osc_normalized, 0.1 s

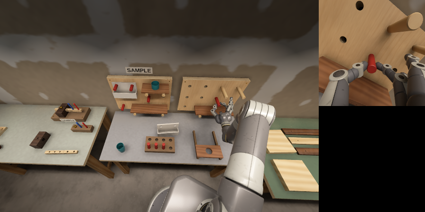R 813 69 278, 90 43 2, 36 -78 50, 17, tips 0 -22 175, 30 98 176, 0 19 178, -30 96 176. Base. Head 28 50. Camera 8 193 1045, 57 30 -77, 47 -88 0

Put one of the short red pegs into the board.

[0.004, 0.002, 0.000, 0.000, 0.000, 0.000, 0.97, 0.000, 0.000, 0.000, 0.000, 0.000, 0.000, 0.000, 0.000, 0.000, 0.000, 0.000, 0.000, 0.000, 0.000, 0.000, 0.000, 0.000]
